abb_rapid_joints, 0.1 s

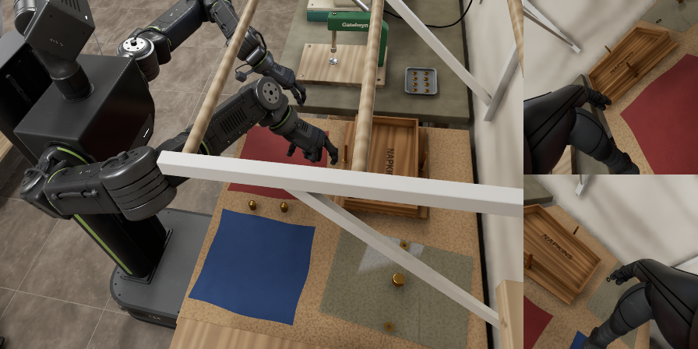R joints 118 12 -109 89 -99 69 -99, 568 32 223, 0 -1 -100, 100 0 0, 81, tips 13 -11 103, 20 89 104, 5 90 105, -9 34 56, -18 33 50. L joints 82 80 -78 135 61 -73 58, 443 280 147, 0 0 -100, -100 0 0, 81, tips 13 11 103, 20 -89 104, 5 -90 105, -9 -34 56, -18 -33 50. Torso joints 589. Base. Camera 690 -538 937, -25 56 -79, 96 25 -12
T_ROB_R: MoveAbsJ [118.2,11.8,-109.5,89.3,-98.9,68.9,-99.5], vmax, fine, tool0;
T_ROB_R: g_MoveTo 80.6;
T_ROB_R: Set_thumb [12.6,-10.6,103.2];
T_ROB_R: Set_index [19.9,88.9,104.3];
T_ROB_R: Set_middle [5.2,89.6,105.3];
T_ROB_R: Set_ring [-8.6,34.0,55.5];
T_ROB_R: Set_little [-18.4,32.5,50.4];
T_ROB_L: MoveAbsJ [81.8,80.2,-77.7,134.7,60.9,-72.9,58.3], vmax, fine, tool0;
T_ROB_L: g_MoveTo 80.6;
T_ROB_L: Set_thumb [12.7,10.6,103.2];
T_ROB_L: Set_index [19.8,-88.9,104.3];
T_ROB_L: Set_middle [5.3,-89.5,105.2];
T_ROB_L: Set_ring [-8.5,-33.8,55.7];
T_ROB_L: Set_little [-18.3,-32.5,50.4];
Set_torso [589.2];
Set_base [0.0,0.0,0.0];

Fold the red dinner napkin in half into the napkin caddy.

T_ROB_R: MoveAbsJ [118.4,12.4,-109.5,89.8,-99.0,68.8,-99.3], vmax, fine, tool0;
T_ROB_R: Set_thumb [12.5,-10.3,103.3];
T_ROB_R: Set_index [19.9,89.0,104.3];
T_ROB_R: Set_middle [4.8,89.6,105.3];
T_ROB_R: Set_ring [-8.7,33.6,56.1];
T_ROB_R: Set_little [-18.1,32.3,50.6];
T_ROB_L: MoveAbsJ [82.0,79.8,-77.6,135.0,60.8,-73.5,58.7], vmax, fine, tool0;
T_ROB_L: Set_thumb [12.6,10.4,103.3];
T_ROB_L: Set_index [19.9,-89.0,104.3];
T_ROB_L: Set_middle [4.9,-89.6,105.3];
T_ROB_L: Set_ring [-8.6,-33.9,55.6];
T_ROB_L: Set_little [-18.1,-32.3,50.5];
Set_base [8.4,33.0,0.9];
